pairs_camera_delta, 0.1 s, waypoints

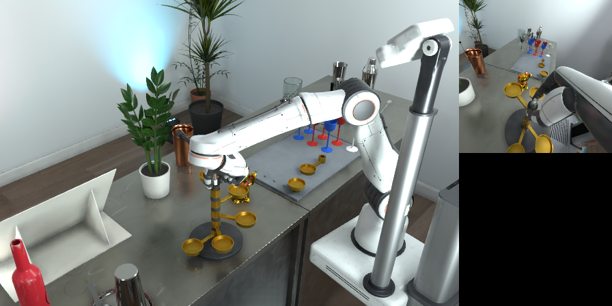R -43 92 1487, -25 63 73, 73 -38 57, 13, tips 22 42 177, 22 89 178, 10 64 89, -14 61 79, -31 60 72. Base. Camera 1115, 0 -85 -53

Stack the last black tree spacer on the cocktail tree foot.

position x=+0 y=+3 z=+2 rotation rx=+0.6 ry=-0.2 rz=+0.4 grip=-13 thumb thumb_x=+1 thumb_y=+10 thumb_z=-3 index index_x=+2 index_y=-10 index_z=-3 middle middle_x=+0 middle_y=+0 middle_z=+0 ring ring_x=+0 ring_y=+0 ring_z=+0 little little_x=+1 little_y=+0 little_z=+1 | base forward=+0 left=-1 turn_left=+0.0
